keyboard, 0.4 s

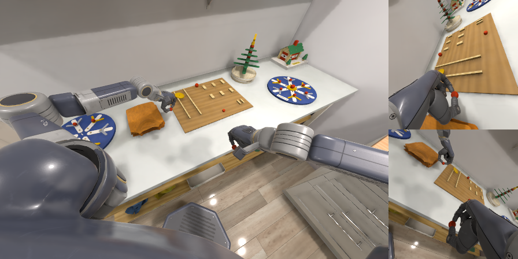R 159 451 250, 0 100 0, -34 0 94, 5, tips 18 32 107, 18 60 108, 6 46 63, -10 43 56, -22 42 51. L -133 513 525, 1 100 0, -53 0 -85, 5, tips 18 -32 107, 18 -59 109, 7 -45 63, -11 -43 56, -22 -42 51. Base. Head 20 53. Camera 583, 0 80 60, 100 0 0

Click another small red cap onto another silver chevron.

R> x5 L> a90 s24 e5 x5
